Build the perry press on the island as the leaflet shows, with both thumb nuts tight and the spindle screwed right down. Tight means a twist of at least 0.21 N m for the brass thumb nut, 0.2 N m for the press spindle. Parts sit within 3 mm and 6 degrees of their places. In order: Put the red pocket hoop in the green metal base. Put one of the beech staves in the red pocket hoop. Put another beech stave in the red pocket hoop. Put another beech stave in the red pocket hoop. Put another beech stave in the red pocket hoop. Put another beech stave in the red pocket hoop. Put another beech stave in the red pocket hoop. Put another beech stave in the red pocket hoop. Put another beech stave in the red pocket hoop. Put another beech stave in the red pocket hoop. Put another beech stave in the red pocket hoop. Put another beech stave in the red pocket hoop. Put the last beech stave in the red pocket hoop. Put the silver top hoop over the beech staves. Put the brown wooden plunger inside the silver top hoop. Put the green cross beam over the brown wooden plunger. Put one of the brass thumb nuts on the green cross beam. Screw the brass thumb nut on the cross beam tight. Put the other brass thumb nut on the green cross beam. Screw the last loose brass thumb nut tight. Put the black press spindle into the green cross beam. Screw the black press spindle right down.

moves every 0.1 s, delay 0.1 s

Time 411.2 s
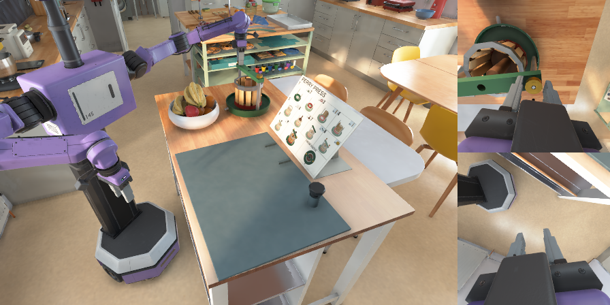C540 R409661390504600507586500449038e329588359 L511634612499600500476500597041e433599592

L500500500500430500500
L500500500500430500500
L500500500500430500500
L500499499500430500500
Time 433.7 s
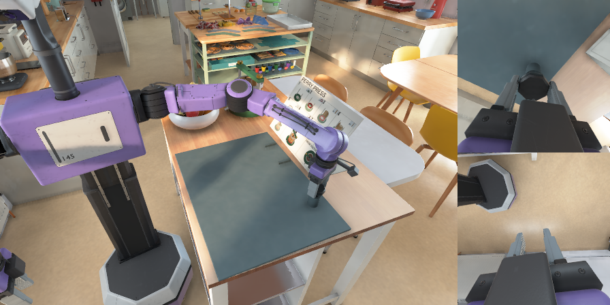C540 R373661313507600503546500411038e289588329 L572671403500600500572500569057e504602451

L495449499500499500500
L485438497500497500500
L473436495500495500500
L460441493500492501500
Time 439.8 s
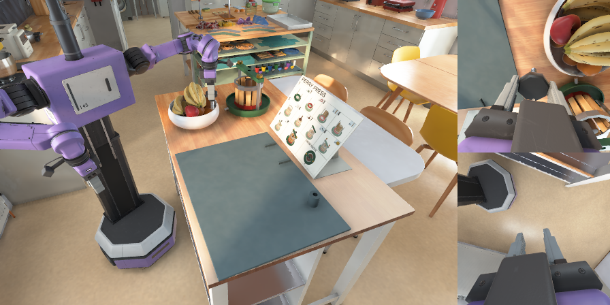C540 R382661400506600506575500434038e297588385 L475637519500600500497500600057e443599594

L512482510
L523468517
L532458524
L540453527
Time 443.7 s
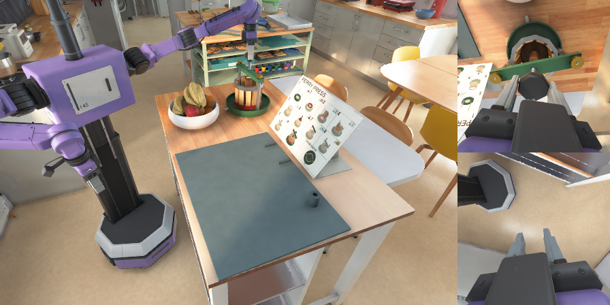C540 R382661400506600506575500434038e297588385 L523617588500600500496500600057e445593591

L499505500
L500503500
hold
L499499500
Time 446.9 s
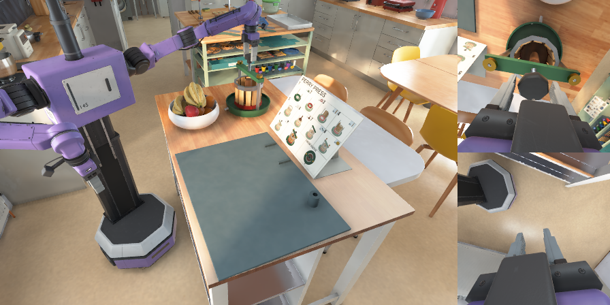C540 R382661400506600506575500434038e297588385 L523619588500600500448500586067e444592591

L500500500500432500500e500501500
L500500500500432500500
L500500500500432500500
L500500500500432500500
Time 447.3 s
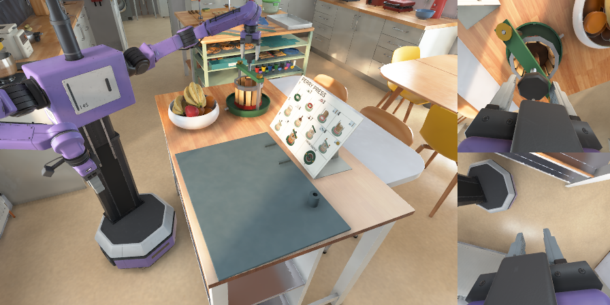C540 R382661400506600506575500434038e297588385 L523619588500600500403500523067e444592592

L500499500500431500500
L499499500500431500500
L499499500500432500500
L500500500500432500500
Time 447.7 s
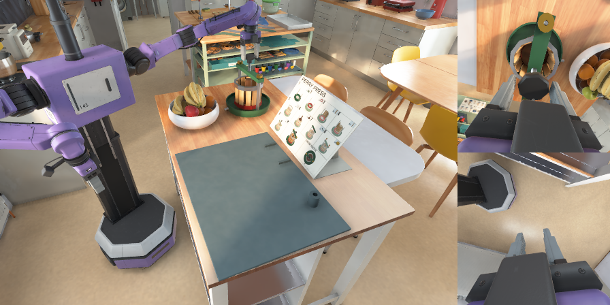C540 R382661400506600506575500434038e297588385 L523619588500600500416500446067e444591592

L500500500500432501500
L500500500500432501500e501499498
L500500500500432500500
L500500500500432500500
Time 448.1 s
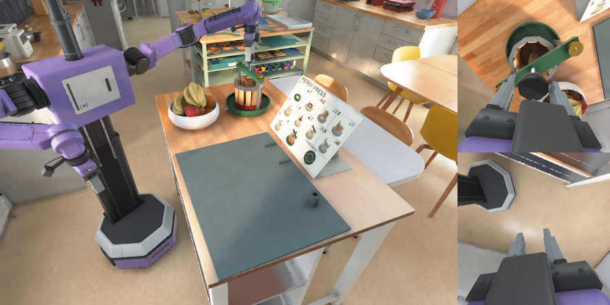C540 R382661400506600506575500434038e297588385 L523619588500600500479500402067e443590592

L500501500500432500500e501502500
L499500500500432500500
L499500500500432500500
L500500500500431499500e499502502
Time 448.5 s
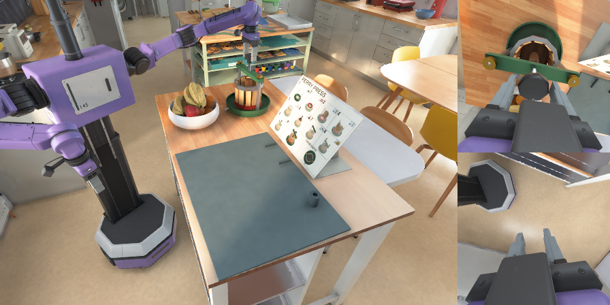C540 R382661400506600506575500434038e297588385 L523619588500600500555500416067e443590592

L500500500500432500500
L500500500500433500500
L500500500500437500500
L500499500500445500500
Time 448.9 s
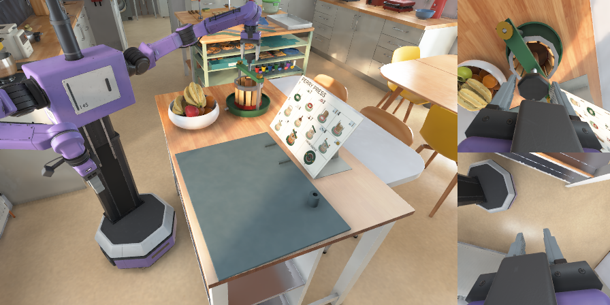C540 R382661400506600506575500434038e297588385 L523619588500600500598500480067e443590592

L499499500500463500500
hold
hold
L500500500
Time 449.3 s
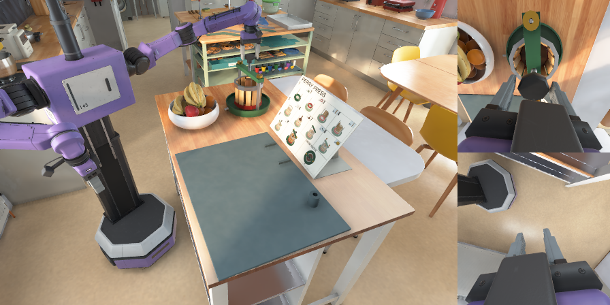C540 R382661400506600506575500434038e297588385 L523619588500600500598500521067e443588592

hold
L500500500500500500460
L500500500500500500460
L500500500500500500460
L500500500500500499490
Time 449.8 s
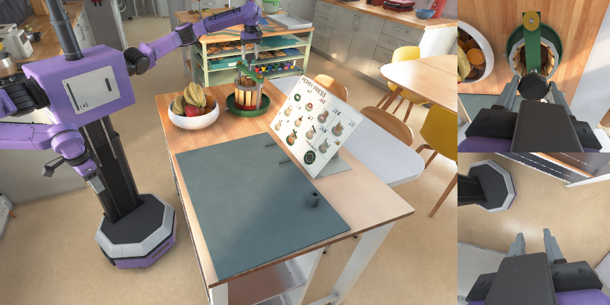C540 R382661400506600506575500434038e297588385 L523619588500600500598500521057e443588592

L500500500500509500490
L500500500500525500490
L500501500500542500500
L500501500500556500500e503509500
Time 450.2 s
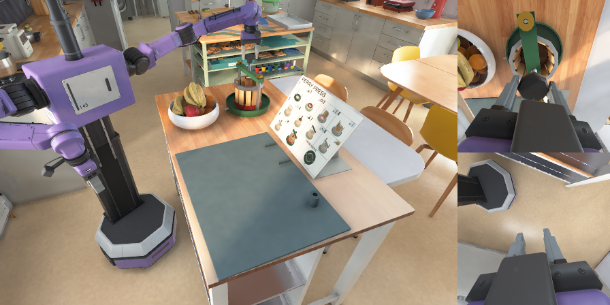C540 R382661400506600506575500434038e297588385 L523619588500600500600500506057e443588592

L500501500500564500500
L500501500500567500500
L500501500500568500500
L499501500500568500500
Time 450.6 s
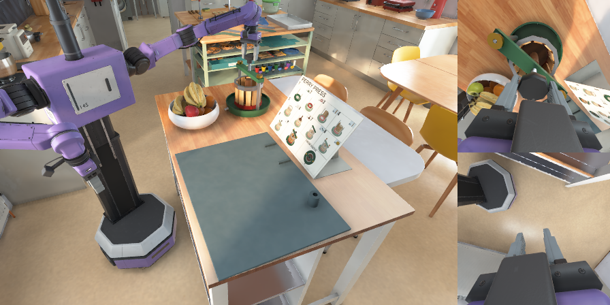C540 R382661400506600506575500434038e297588385 L523620588500600500579500438057e443591592

L499501500500568500500
L499501500500568500500
L499501500500568500500
L499501500500568500500
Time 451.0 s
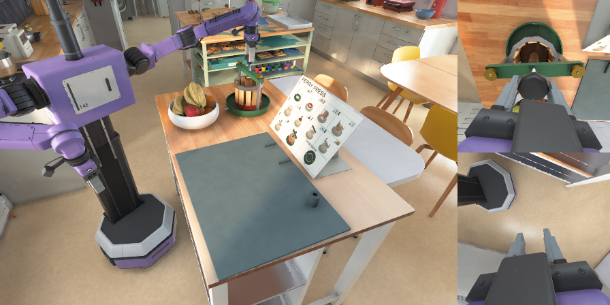C540 R382661400506600506575500434038e297588385 L523620588500600500501500400057e444592592

L499501500500568500500
L499501500500568500500
L499501500500569500500
L499501500500569501500
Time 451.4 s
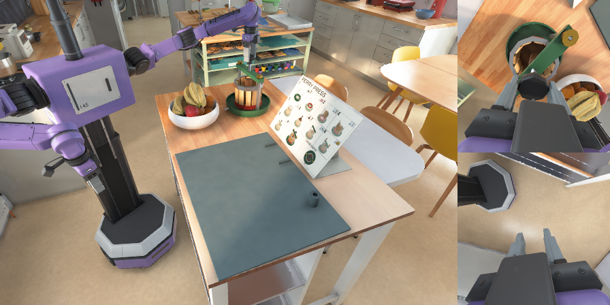C540 R382661400506600506575500434038e297588385 L523620588500600500437500422057e444593592

L499501500500569501500
L499501500500568501500
L499501500500568501500
L499501500500568501500
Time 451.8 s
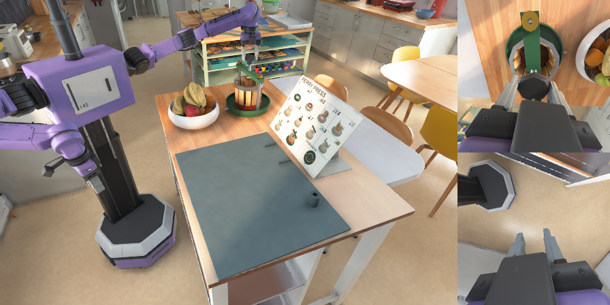C540 R382661400506600506575500434038e297588385 L523621588500600500400500491057e444594592

L499501500500568501500
L500501500500568501500
L500501500500568500500
L500501500500568500500
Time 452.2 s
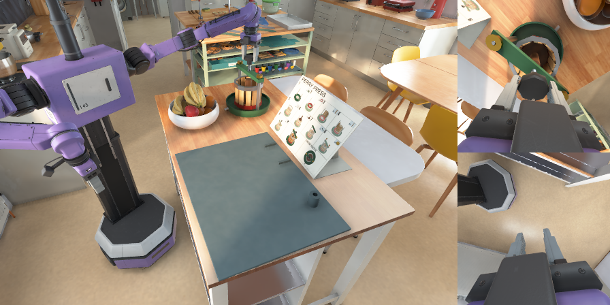C540 R382661400506600506575500434038e297588385 L523621588500600500424500564057e444594592

L500501500500568500500
L500501500500569500500
L500501500500569500500
L500501500500569500500
